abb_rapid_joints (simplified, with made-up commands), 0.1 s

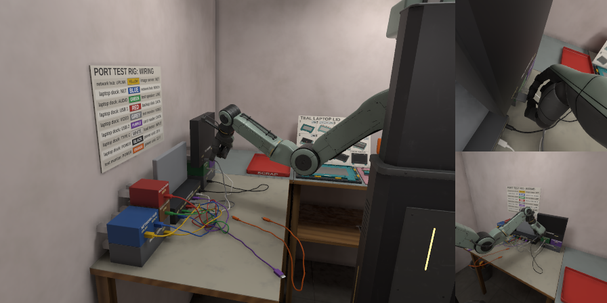R joints -73 40 79 -21 -92 74, 344 679 144, -16 35 -93, 99 2 -16, 0, tips 22 46 129, 28 64 132, 9 54 76, -14 52 67. Torso joints 614. Base. Camera -871 312 545, 94 23 -27, 24 -97 1
MoveAbsJ [-73.0,39.5,79.0,-21.4,-92.1,74.3], v10, fine, tool0;
g_MoveTo 0.0;
Set_thumb [22.1,46.2,128.9];
Set_index [28.0,64.4,132.3];
Set_middle [8.5,53.7,76.2];
Set_ring [-14.2,52.0,67.1];
Set_torso [614.3];
Set_base [0.0,0.0,0.0];

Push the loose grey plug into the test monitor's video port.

MoveAbsJ [-73.0,38.9,80.0,-20.8,-91.1,74.4], v40, fine, tool0;
g_MoveTo 0.1;
Set_thumb [23.5,55.8,123.6];
Set_index [27.1,53.3,125.2];
Set_middle [8.5,53.7,76.3];
Set_ring [-14.2,52.1,67.0];
Set_base [-0.1,0.0,0.0];
